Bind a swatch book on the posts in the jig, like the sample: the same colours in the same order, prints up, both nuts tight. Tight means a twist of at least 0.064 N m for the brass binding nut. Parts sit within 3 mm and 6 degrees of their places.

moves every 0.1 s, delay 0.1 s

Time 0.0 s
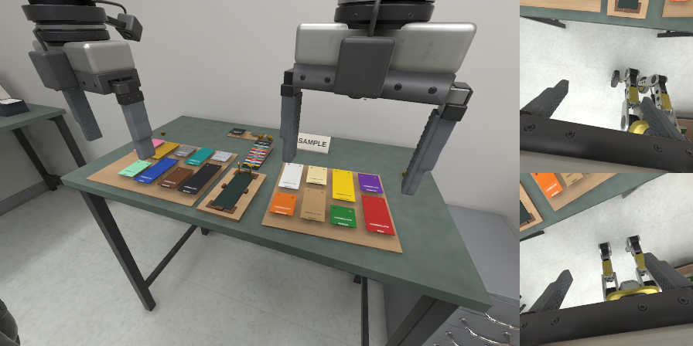C534 R520536298500600500587500451110e575492253 L448539321500600500587500451110e390501280 E529533

hold
B500500503
B501500511
B502500521
B502500532
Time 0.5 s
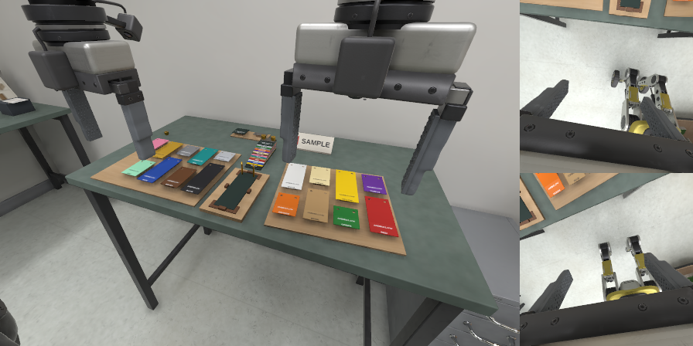C534 R520536298500600500587500451110e575492253 L447539321500600500587500451110e390501280 E529533

L499500500 B503500542
R499500500 B504500551
B504500559
B504500565
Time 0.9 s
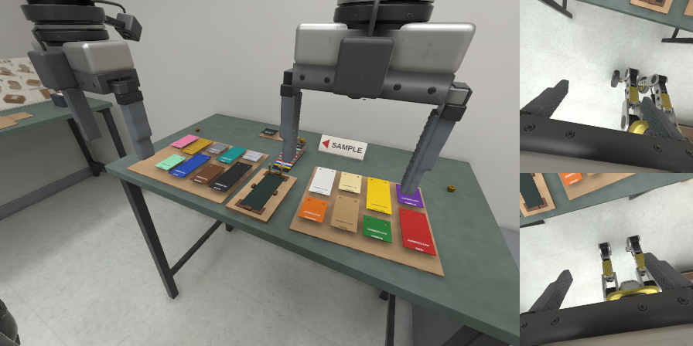C534 R520536298500600500587500451110e576492251 L447539321500600500587500452110e392501282 E529533

L499500499 B505501571
B506501575
B506500577
R499500500 B505500578
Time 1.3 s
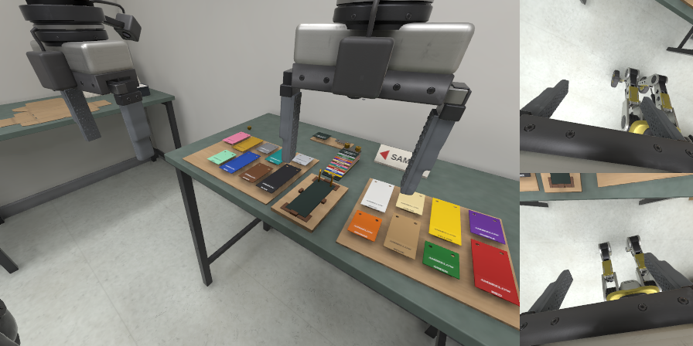C534 R520536298500600500587500451110e576492250 L447540321500600500587500452110e392501282 E529533

B505500577
B505501575
B505501572
B505500567
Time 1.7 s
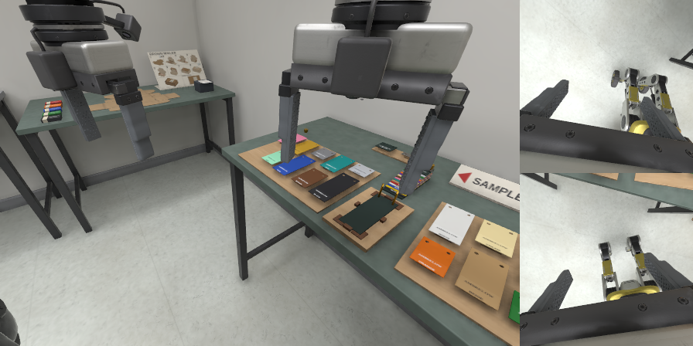C534 R519536298500600500587500451110e576492251 L447539321500600500587500452110e392501282 E529533

B505500560
B504500552
R501500500 B503500544
B502500535
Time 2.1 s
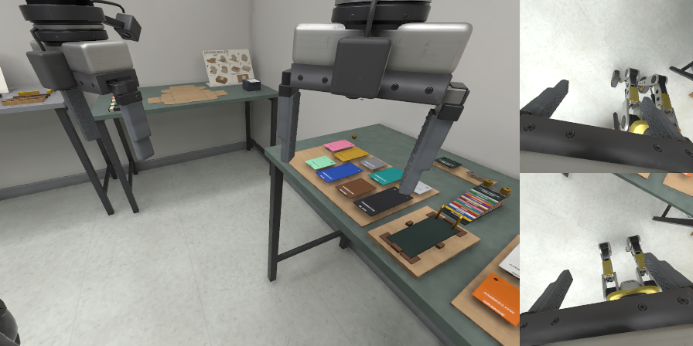C534 R519536298500600500587500451110e575492252 L447539321500600500587500451110e391501281 E529533

L501500500 B502500525
R501500500 B501500514
L501500501 B502500505
B509500500
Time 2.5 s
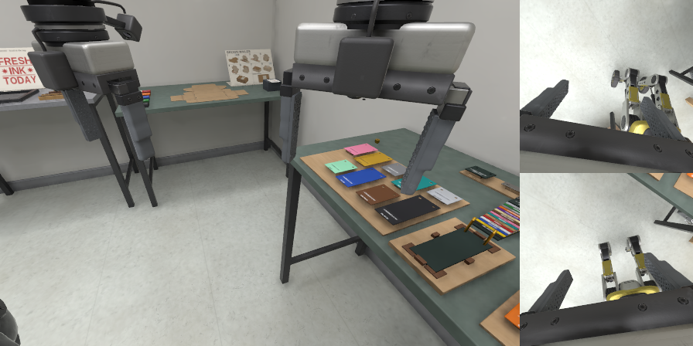C534 R520536298500600500587500451110e575492253 L447540321500600500587500451110e390501280 E529533

B520500499
B533500499
B544500500
B552500500
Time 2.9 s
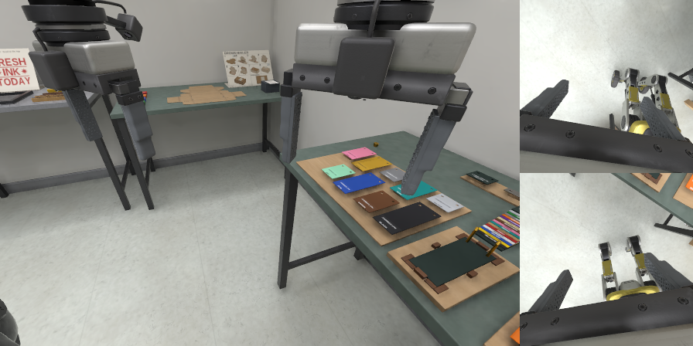C534 R520535298500600500587500451110e574492251 L448539321500600500587500451110e389501278 E529533

B558500500
B562500500
B564500500
B563500500
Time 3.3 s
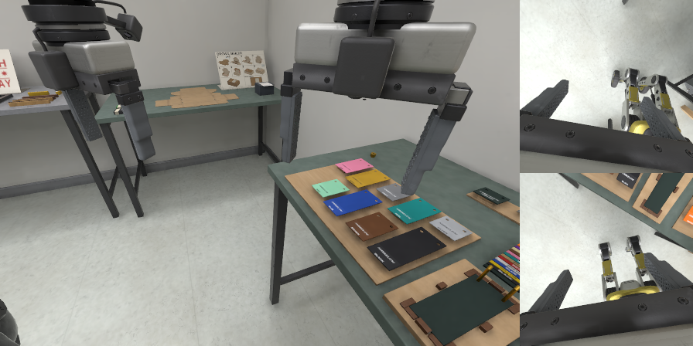C534 R520536298500600500587500451110e573492250 L447539321500600500587500451110e389501277 E529533

B560500500
B554500500
B546500499
B537500499
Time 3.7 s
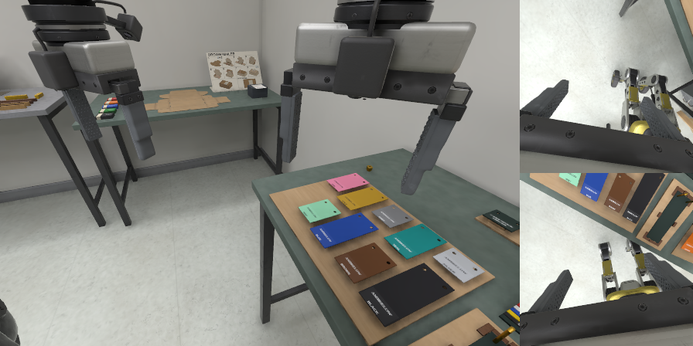C534 R520536298500600500587500451110e574492251 L447540321500600500587500452110e389501277 E529533

B526500500
B514500500
B504500498
B501500490
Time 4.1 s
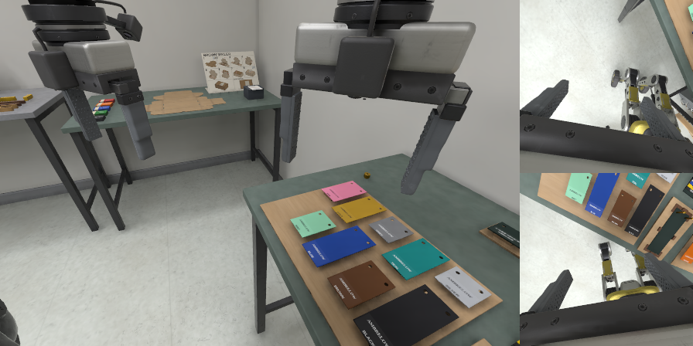C534 R520536298500600500587500451110e575492253 L447540321500600500587500452110e390500279 E529533

B502500478
L502500501 B505500466
R502500500 B507500455
B508500446
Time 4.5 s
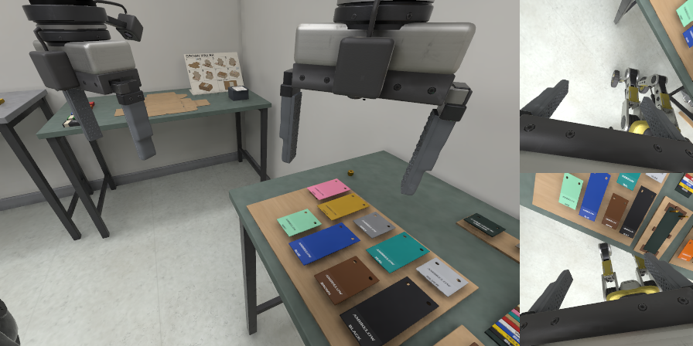C534 R520536298500600500587500451110e574492254 L448539321500600500587500451110e389500278 E529533

R501500500 B509499438
B510499431
L501500500 B511499426
B511500424
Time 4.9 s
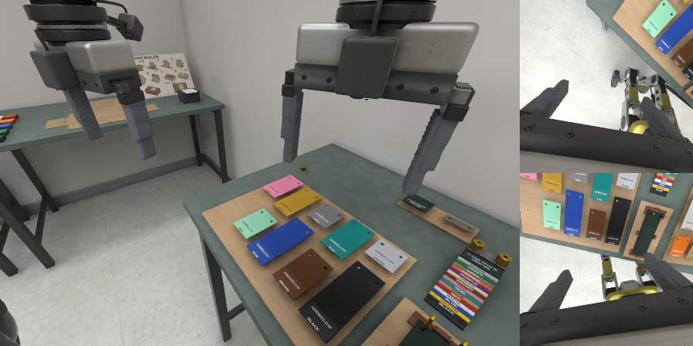C534 R520536298500600500587500451110e574492255 L448539321500600500587500451110e389500276 E529533

B511500424
L500500500 B510499426
B510499430
B509499436
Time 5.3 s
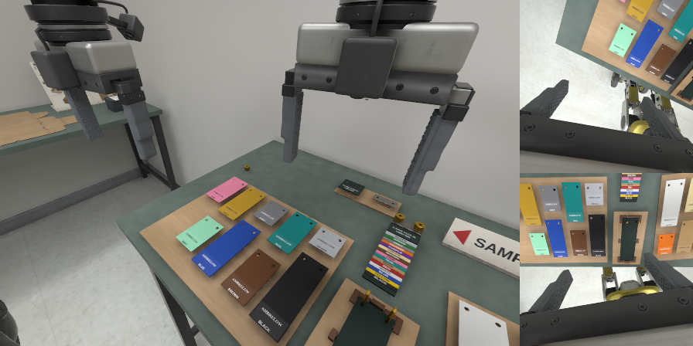C534 R520536298500600500587500451110e575492253 L448539321500600500587500451110e391500280 E529533

B508500443
B507500452
B505500462
L499500500 B503500473
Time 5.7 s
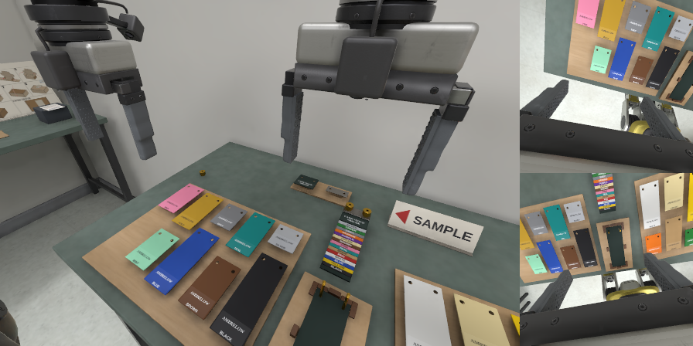C534 R520536298500600500587500451110e575492254 L448539321500600500587500452110e390500278 E529533

L499500499 B502500485
R498500500 L498500499
hold
hold
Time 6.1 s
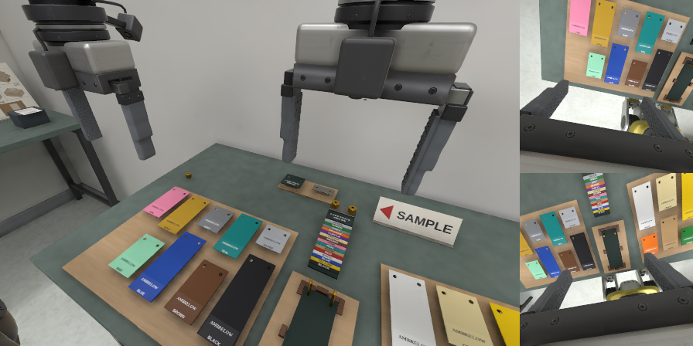C534 R520536298500600500587500451110e575492253 L447539321500600500587500452110e390500280 E529533

hold
hold
hold
E493506
E471523
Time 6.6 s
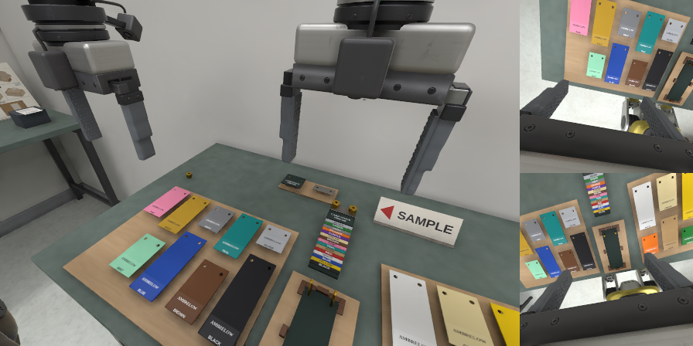C534 R519535298500600500588500452110e575492254 L447539321500600500588500452110e390500279 E528534

E442547
E422563
E421564
E443546
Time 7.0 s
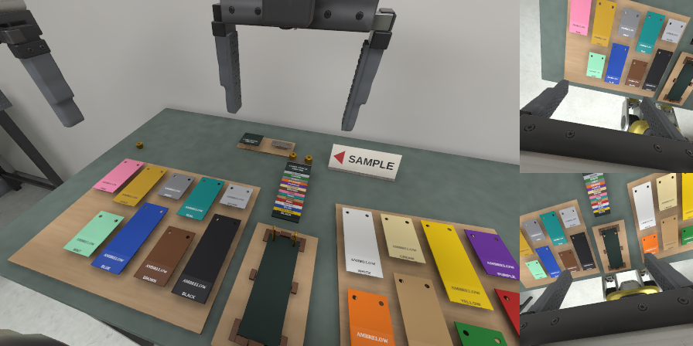C545 R502531302500600500596500474110e566488272 L426535308500600500596500474110e381496254 E515545

hold
hold
hold
hold
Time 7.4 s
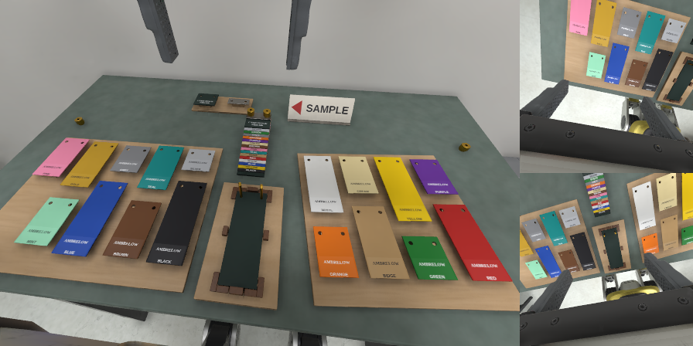C552 R491528304500600500599500488110e559485283 L415532297500600500599500489110e378493237 E506552

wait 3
L499501500
L498504500500498499500
L496508500500496498500
L494513501499495497500
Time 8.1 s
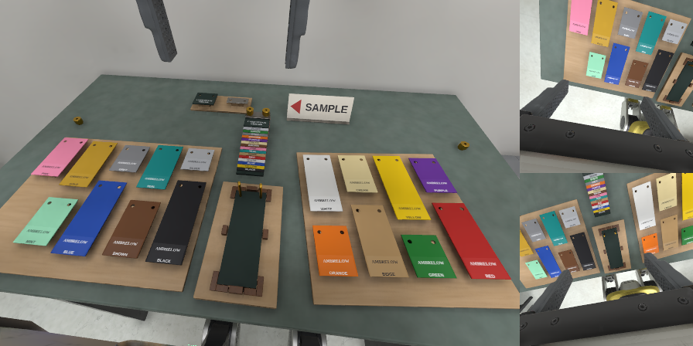C552 R491528304500600500599500488110e559485284 L414533297501600500600499491110e377494237 E506552

L494519502499494495500e489523502
L495524503499492494500e487530504
L497528503498492494500e488533507
L502532505497492494500e489536510
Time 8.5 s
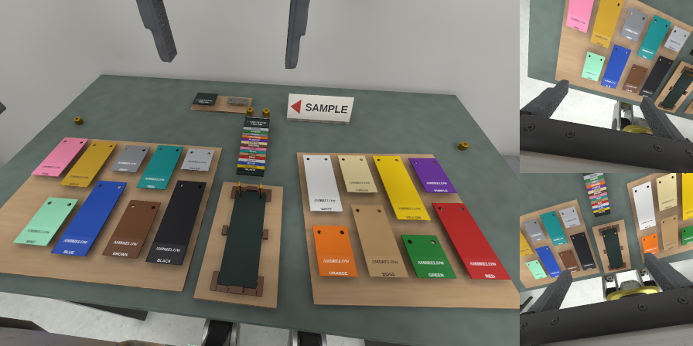C552 R491528304500600500599500488110e559485284 L412542298509600499600491501110e373504238 E506552

L508536506496493494500e491539515
L515538508496495494500e494541521
L523537509496497495500e496541526
L530536509496498497500e502540531
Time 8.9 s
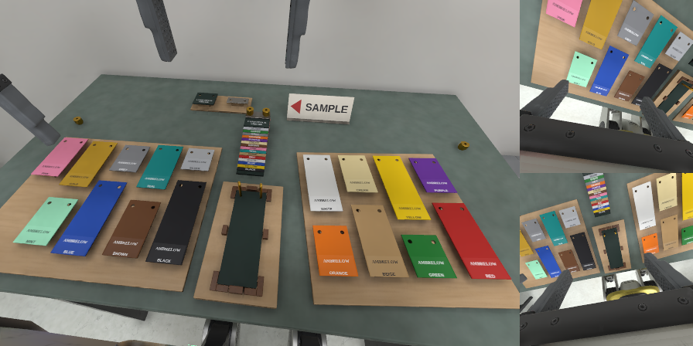C552 R491528304500600500599500488110e559485284 L417558301518598494598483511110e369521244 E506552

L536533509497500499500e506536536
L541530509498503500500e511530539
L544525508499505501500e515523541
L544521505500505503500e518517541
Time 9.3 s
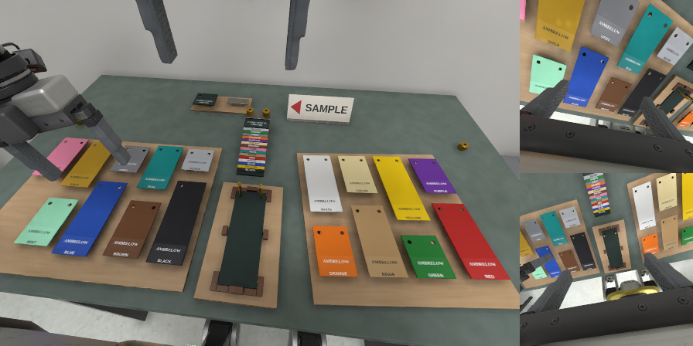C552 R491529304500600500599500488110e559485284 L433573305519598490598482510110e372537260 E506552

L542517503502506505500e521513540
L539514502503507505500e522508537
L535511501504507506500e522503534
L530508500505506506500e522499530
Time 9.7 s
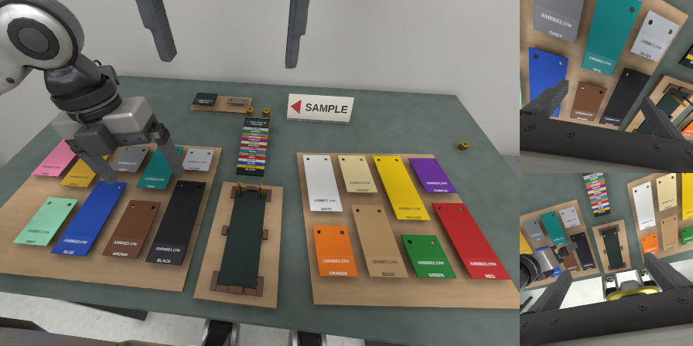C552 R491528304500600500599500488110e559485283 L453580306509599492600490499110e384543282 E506552

L525506499505506505500e521497525
L520505499505505505500e516495520
L514504499504503504500e513493515
L509502499503502503500
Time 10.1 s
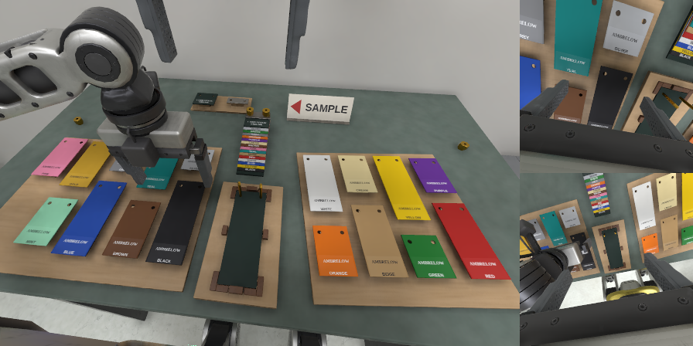C552 R491528304500600500599500488110e559485283 L462582306502600498600498491110e391541290 E506552

L505501500
L502500500500501500500
hold
L500500500
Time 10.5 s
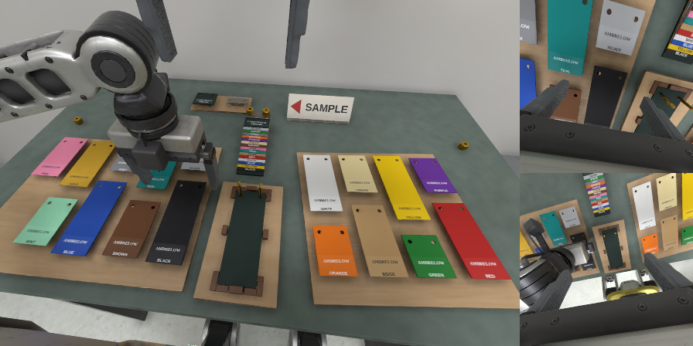C552 R491528304500600500599500488110e559485283 L463583306500600500599500489110e394540293 E506552

hold
R501501500500500500460 L500500500500500500460
R505504501500500500460 L500500500500500500460
R512509503500500500466 L500500500500500500464
R523517506500499500500
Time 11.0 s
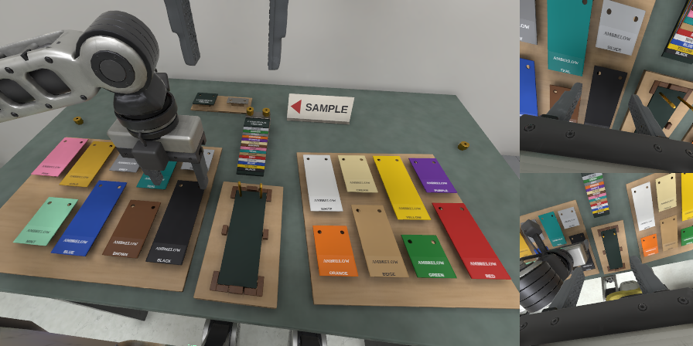C552 R492529304500600500599500488065e560485284 L464583306500600500599500489070e394540293 E506552

R532524508
R537528510500499500500
R539530510500498500500
R540530510e536516496
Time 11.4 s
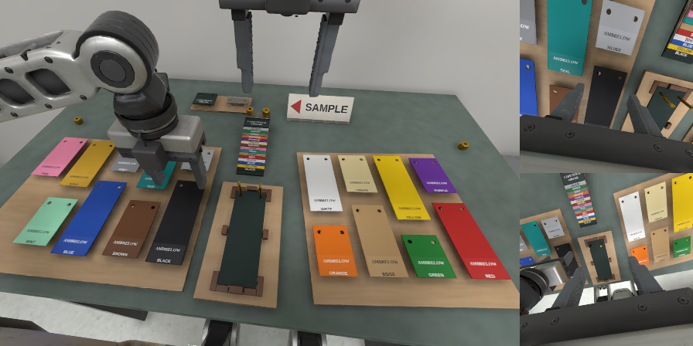C552 R506540307500600500600500490065e572491285 L463583306500600500599500489066e394540293 E506552

R540530510500499500500
R539530510500499500500
R539530510500499500500
R540530510500499499500
